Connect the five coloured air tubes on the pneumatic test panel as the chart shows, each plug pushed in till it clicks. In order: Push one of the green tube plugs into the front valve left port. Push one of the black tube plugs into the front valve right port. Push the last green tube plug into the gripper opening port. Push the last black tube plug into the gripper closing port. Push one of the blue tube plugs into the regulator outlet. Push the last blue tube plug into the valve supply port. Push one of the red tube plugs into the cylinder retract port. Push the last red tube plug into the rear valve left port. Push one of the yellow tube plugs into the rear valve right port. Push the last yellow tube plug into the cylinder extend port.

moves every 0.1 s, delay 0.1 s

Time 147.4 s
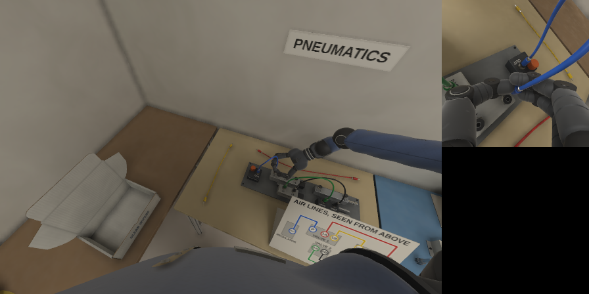C553 R575706364429570495460466585000t500488659i515500657m485514661e686584289

hold
hold
hold
hold
hold
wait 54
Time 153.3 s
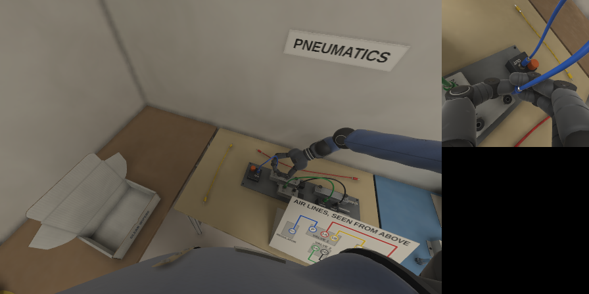C553 R575706364429570495460466585000t500488659i515500657m485514662e686584289

hold
hold
hold
hold
hold
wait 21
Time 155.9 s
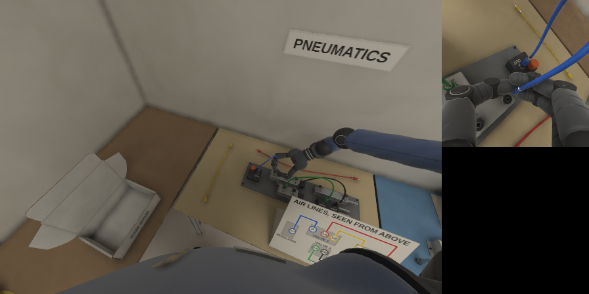C553 R575706364429570495460466585000t500488659i515500657m485514662e686584289

hold
hold
hold
hold
hold
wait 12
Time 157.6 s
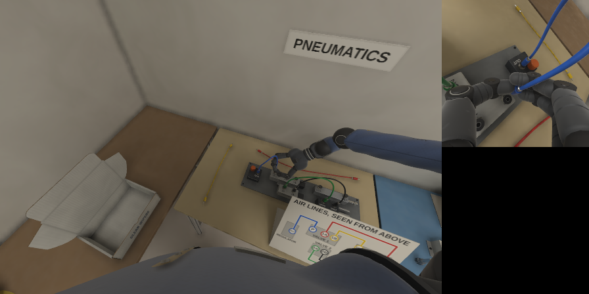C553 R575706364429570495460466585000t500488659i515500657m485514662e686584289

hold
hold
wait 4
R503502501
R506505503
R506506503
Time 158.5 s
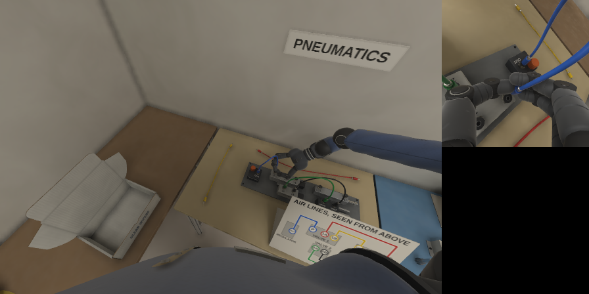C553 R576707365429570495460466585000t500488659i515500657m485514662e686584289

R504505502
R501503500
R499502499
R499501499
R499501499e499499503
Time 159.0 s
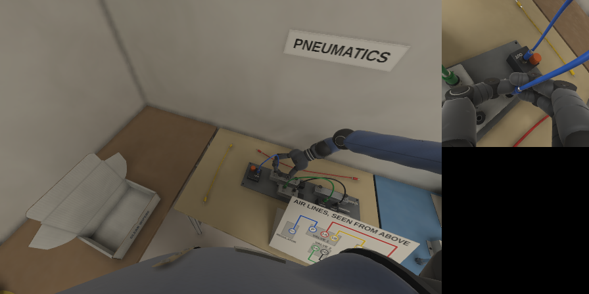C553 R577709366429570495460466585000t500488659i515500657m485514662e685585290

R499502499
R499502500
R499502500t500512492i500496497m500484492
R499503500t500514491i500495496m500483491
Rt500515490i500494496m500481491
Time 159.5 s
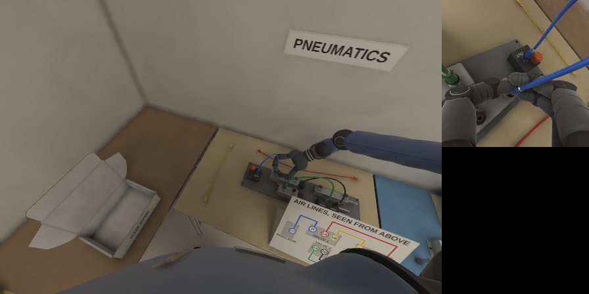C553 R578710366429570495460466585000t500488658i515500657m485514661e685585291

Rt500516489i500493495m500481490
hold
Ri500494496
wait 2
R498501500
hold
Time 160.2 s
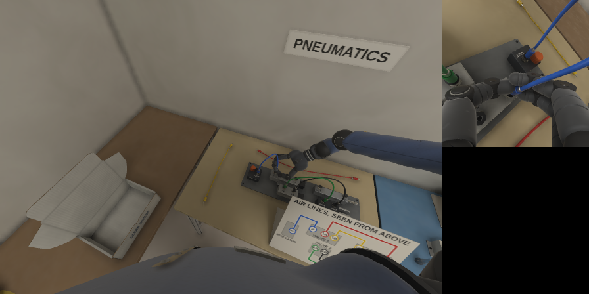C553 R578710366429570495460466585000t500488658i515499657m485514661e685585291

R499502500
R499502500
R499502500
R499502500
R499502500
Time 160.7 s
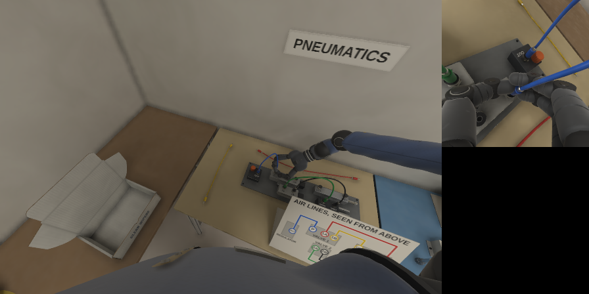C553 R578711366429570495460466585000t500489658i515499657m485514661e685586291

R499502500
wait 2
R499503500
R499505500
R500506500
R500507500
R500508500
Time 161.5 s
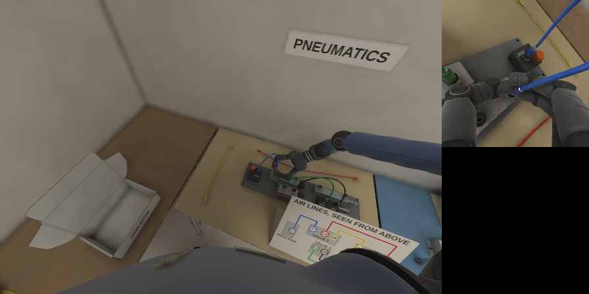C553 R578712366429570495460466585000t500489658i515499657m485514660e685586292

R499508500
hold
hold
R500506499
R501507499
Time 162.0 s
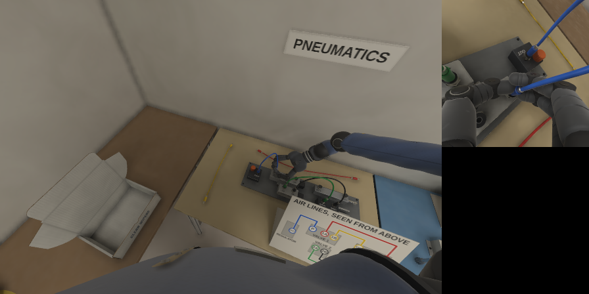C553 R578713367429570496460465585000t500489657i515499656m485514660e685587292

R501508499
R500509499
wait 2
R500505499
R500501499
R500499499
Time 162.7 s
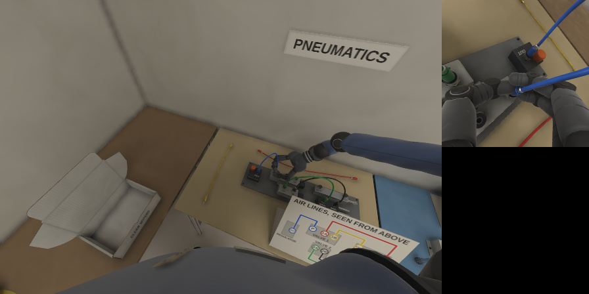C553 R578713367429571496460465585000t500489657i515499656m485514659e685587292

R499498499
R499497499
hold
R499498499
hold
Rt500512493i500496497m500485494
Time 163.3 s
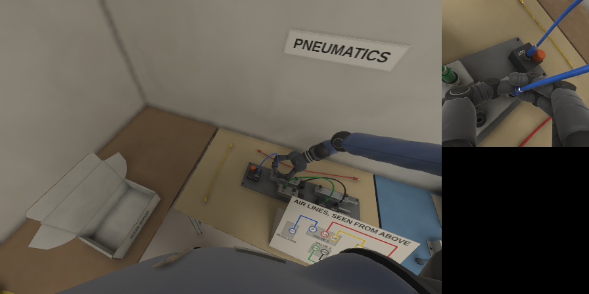C553 R578713366429570495460466585000t500489658i515499657m485514660e684587291

Rt500504498i500498499m500495498
Rt500499500i500501500m500501500
Rt500498500i500502500m500502500
Rt500497499i500504499m500502499
Rt500496500i500505500m500503500
Rt500487500i500514501m500511499
Rt500481502i500526503m500519499
Rt500485501m500513499
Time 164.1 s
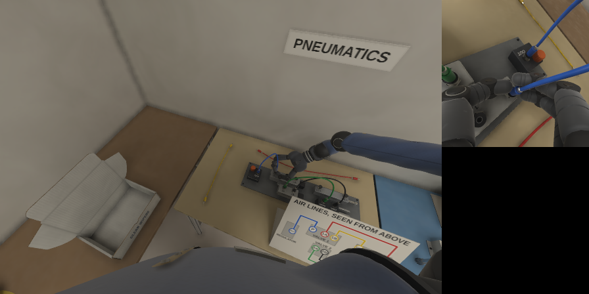C553 R578713366429570495460466585016t500478658i515510657m485523661e684587291

Rt500492501i500517502m500505500
hold
hold
Rt500501499
R502496500t500501499
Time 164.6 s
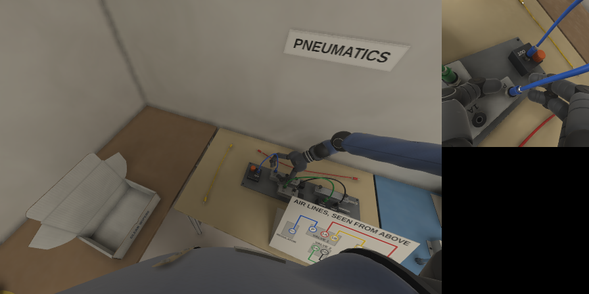C553 R578713366429570495460466585042t500466659i515531660m485532660e684587291

R505494502
R509490504
R511488505
R512487506
R511488506
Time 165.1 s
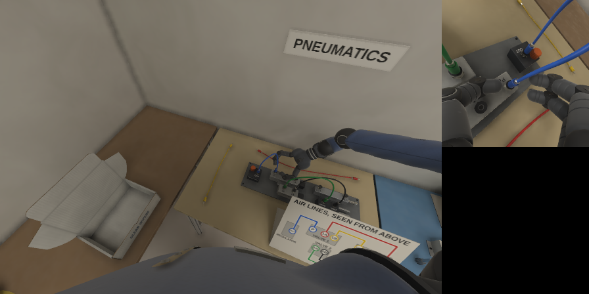C553 R582708368429570495460466585042t500467658i515531660m485532660e686584290

R507492504
R503496501
hold
hold
R515492498500501498500t500505500i500496500m500496500e504492496
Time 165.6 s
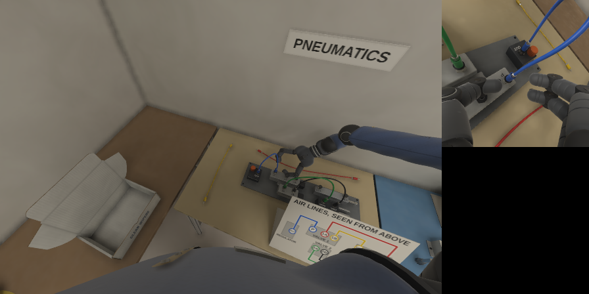C553 R585707370429570495460466585042t500467658i515531660m485532660e686583289

R532487496500503496500t500503499i500499499m500498499e510484485
R545489490502505494500t500507497i500494498m500494497e515480473
R549495482503507491500t500500499i500499500m500498500
R550498480504509488500t500505499i500495499m500495499
R550498482505510485500t500499502i500500501m500500501
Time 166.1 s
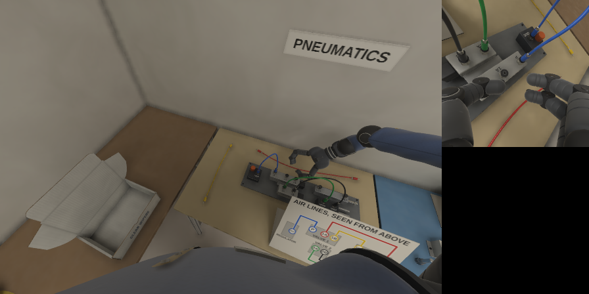C553 R604704365437577503464467587032t500472657i515527659m485527659e692575278

R551497487505512483500t500502500i500497500m500497500
R552495492504514482500t500498501i500501501m500501501
R551495494502516481500i500501501
R551497493501517481500
R550502489500518481500
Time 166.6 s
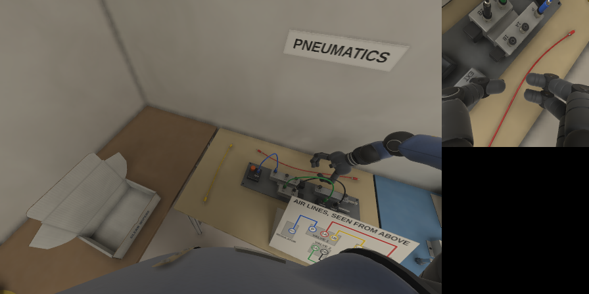C553 R635703361470593521478471593031t500472658i515526660m485526660e699565257

R549506485500519481500
R548509485499519482500
R549510487498518484500
R550510493495516488500
R552509499492514492500e498503516
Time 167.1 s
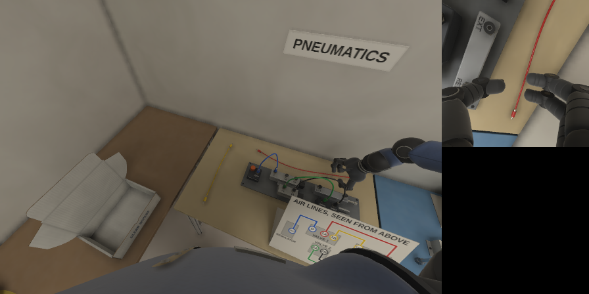C553 R662708355503597523501477597032t500472658i515526660m485526660e700564253

R553507505489512496500
R555505510487511498500
R554507513487510500500
R550509515489509500500
R540515514493507498500
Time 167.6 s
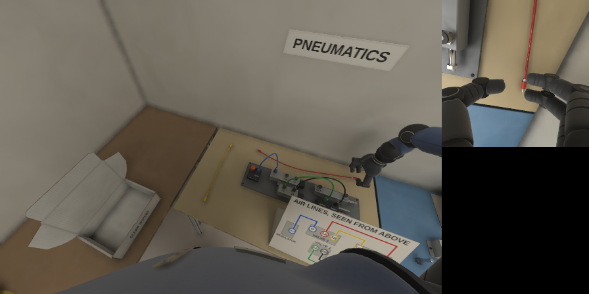C553 R690712359508600502519497598032t500472658i515526660m485526660e696567266

R529519511496505497500
R515514506498503497500
hold
hold
hold
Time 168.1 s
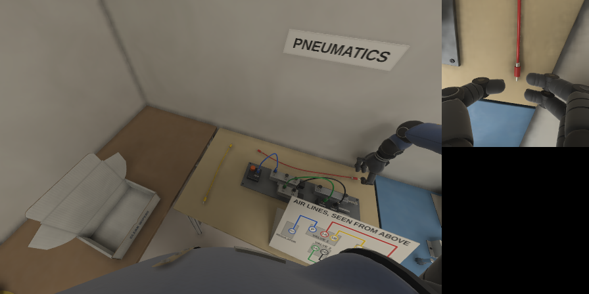C553 R699718362511599498524500597032t500472658i515526660m485526660e694571273

R496508502500499500500t500503500i500497500m500497500
R493517504500498500500t500504499i500497499m500498499e493511518
R492520505500497500500t500502500i500498500m500498500e493511517
R494516504t500503499i500497499m500497499e494511514
R498514500t500500501i500500501m500499501e495511510
